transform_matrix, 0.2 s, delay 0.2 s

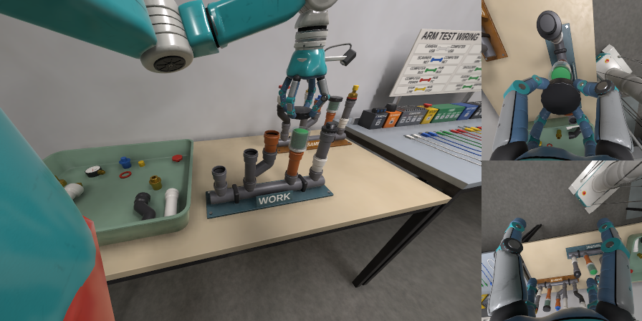R 487 -100 464, 0 0 -100, 0 100 0, 126, tips 0 -73 123, 72 0 123, 0 72 123, -72 0 123. L 539 229 283, 6 -2 -100, -2 -100 2, 51, tips 0 32 122, 33 0 122, 0 -33 122, -31 0 123. Base. Head 43 33. Camera 142 60 398, 61 57 -55, 68 -73 0
right matrix: -1.000 -0.001 -0.002 0.487 -0.001 1.000 -0.001 -0.100 0.002 -0.001 -1.000 0.464; gripper: 0.126; thumb: 0.000 -0.073 0.123; index: 0.072 0.000 0.123; middle: 0.000 0.072 0.123; ring: -0.072 0.000 0.123
left matrix: 0.998 -0.023 0.065 0.539 -0.022 -1.000 -0.022 0.229 0.065 0.021 -0.998 0.283; gripper: 0.051; thumb: 0.000 0.032 0.122; index: 0.033 0.000 0.122; middle: 0.000 -0.033 0.122; ring: -0.031 0.000 0.123
base: 0.000 0.000 0.000
head: 0.749 0.579

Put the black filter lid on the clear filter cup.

right matrix: -1.000 -0.001 -0.003 0.487 -0.001 1.000 0.000 -0.100 0.003 0.000 -1.000 0.464
left matrix: 0.997 -0.072 0.004 0.549 -0.072 -0.997 0.009 0.218 0.003 -0.009 -1.000 0.263; gripper: 0.036; thumb: 0.000 0.007 0.112; index: -0.001 0.000 0.106; middle: 0.002 0.001 0.106; ring: 0.002 0.000 0.107
